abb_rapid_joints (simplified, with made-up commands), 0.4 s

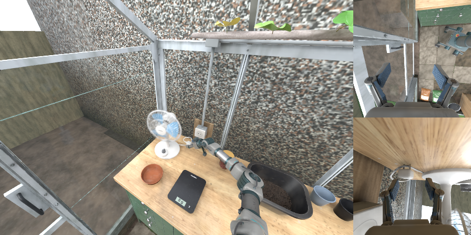R joints 44 63 -40 70 -103 39 -18, 646 -559 62, 77 5 -64, -17 98 -12, 64. L joints 151 -13 129 67 46 93 -104, 523 320 487, 26 -12 -96, -91 -37 -20, 96. Torso joints 408. Base. Head -33 33. Camera 72 -52 821, 70 -46 -55, -55 -84 0
T_ROB_R: MoveAbsJ [44.4,63.2,-39.7,70.1,-103.3,39.4,-18.0], v10, fine, tool0;
T_ROB_R: g_MoveTo 64.0;
T_ROB_L: MoveAbsJ [151.5,-13.3,129.4,66.5,46.4,92.9,-104.4], v10, fine, tool0;
T_ROB_L: g_MoveTo 96.0;
Set_torso [407.7];
Set_base [0.0,0.0,0.0];
Set_head [-33.1,33.3];

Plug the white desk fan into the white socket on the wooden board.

T_ROB_R: MoveAbsJ [48.4,57.4,-39.6,58.8,-100.2,40.4,-27.9], v150, fine, tool0;
T_ROB_L: MoveAbsJ [151.5,-13.3,129.4,66.6,46.4,92.9,-104.5], v10, fine, tool0;
Set_base [-0.1,0.0,0.0];
Set_head [-33.0,33.3];
